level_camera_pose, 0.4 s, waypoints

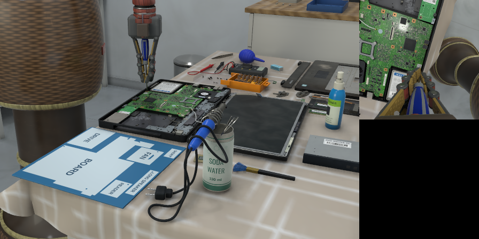R -96 395 1274, 1 100 0, -100 1 9, 11. Base. Camera 457, 0 39 92, 100 -1 0
R476599569501600500400501509011 B500500500

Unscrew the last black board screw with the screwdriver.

R476599569499600500405499468001
